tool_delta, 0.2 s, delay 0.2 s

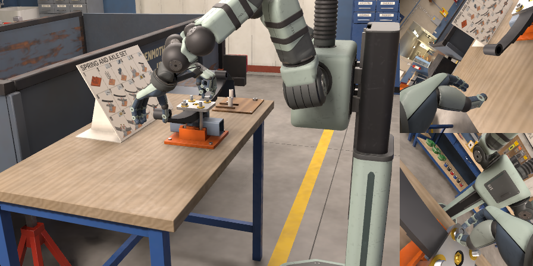R 12 438 1597, 4 100 -1, 94 -4 -34, 7, tips 13 26 104, 13 53 105, 5 38 53, -8 36 47. L -133 390 1192, 0 100 1, 82 0 -57, 40, tips 37 -22 103, 17 -75 105, 6 -75 107, -11 -74 102. Base. Camera 1388, -1 34 94, 100 3 0

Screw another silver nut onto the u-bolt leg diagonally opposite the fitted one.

R501500505500500500493t501511497i502489497m500500500r500500500 L500500500500500500499t500500500i500501500m500501500r500499500 B500500500
